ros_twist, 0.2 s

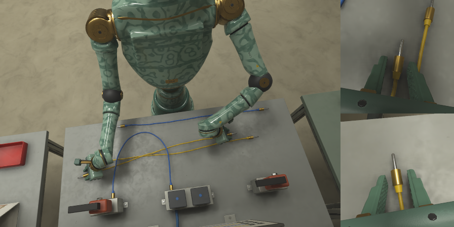R 485 -469 17, 14 -65 -75, -98 -21 0, 32. L 386 247 17, -4 61 -79, 100 8 1, 32. Base. Camera 707 -40 1083, -41 1 -91, 13 99 -5

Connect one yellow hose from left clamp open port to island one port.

right_twist: {linear: {x: -0.002, y: 0.002, z: -0.014}, angular: {x: 0.00, y: 0.00, z: 0.00}}
right_gripper: {position: 0.032}
left_twist: {linear: {x: -0.005, y: -0.001, z: -0.014}, angular: {x: 0.00, y: 0.00, z: 0.00}}
left_gripper: {position: 0.032}
cmd_vel: {linear: {x: 0.000, y: 0.000}, angular: {z: 0.00}}
